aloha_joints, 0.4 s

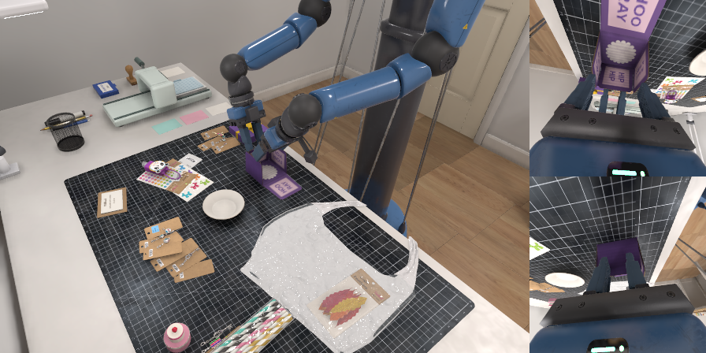R joints 1 -7 87 25 -79 -90, 390 -128 69, 4 41 -91, -100 8 0, 30. L joints -24 2 78 35 -71 -80, 395 -58 93, -5 -57 -82, 100 -9 0, 76. Torso joints 815. Base. Camera 932 541 691, -50 -57 -65, -75 66 -1
[-0.419, 0.037, 1.363, 0.614, -1.238, -1.398, 0.81, 0.010, -0.115, 1.516, 0.428, -1.385, -1.575, 0.32, 0.815, 0.000, 0.000, 0.000]

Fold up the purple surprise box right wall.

[-0.421, 0.037, 1.349, 0.610, -1.229, -1.403, 0.81, 0.011, -0.066, 1.319, 0.641, -1.270, -1.702, 0.32, 0.815, 0.000, 0.000, 0.000]
